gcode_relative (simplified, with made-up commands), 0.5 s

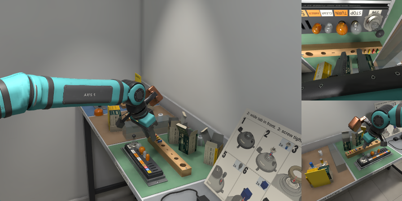R 548 282 93, 39 18 -90, -42 91 0, 25. Camera 287 -698 636, 24 90 -36, 97 -25 2

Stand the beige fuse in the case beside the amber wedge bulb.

G91 G1 X9.1 Y14.8 Z-0.7 A0.2 B0.1 C-20.7 S25.5
